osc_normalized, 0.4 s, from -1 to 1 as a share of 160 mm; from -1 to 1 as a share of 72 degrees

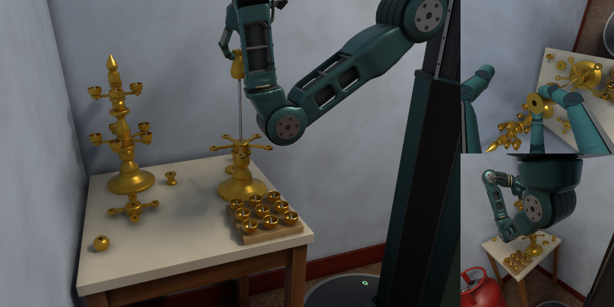R 376 -222 1120, -10 -63 -77, 31 72 -62, 60, tips 0 -78 153, 9 5 154, -22 13 154. Base. Camera 663 656 1252, -25 -88 -41, -96 28 -3

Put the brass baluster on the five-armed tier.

[0.000, -0.003, -0.139, 0.000, 0.000, 0.000, 0.39, 0.000, 0.000, 0.000, 0.000, 0.000, 0.000, 0.000, 0.000, 0.000, 0.000, 0.000, 0.000]
